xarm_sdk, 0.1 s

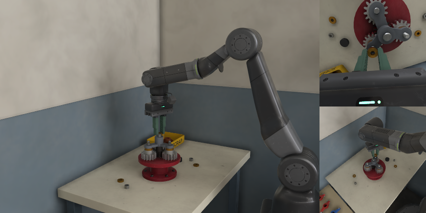R 585 -111 965, 0 0 -100, 48 88 0, 22. Base. Camera 103 1085 1347, 36 -91 -21, -93 -37 -1
arm.set_servo_cartesian([584.7, -111.0, 964.7, 179.9, -0.1, 151.4])
arm.set_gripper_position(171)
base.move(0.0, 0.0, 0.0)

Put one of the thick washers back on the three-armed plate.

arm.set_servo_cartesian([584.5, -110.3, 961.0, 179.9, -0.1, 151.4])
arm.set_gripper_position(0)
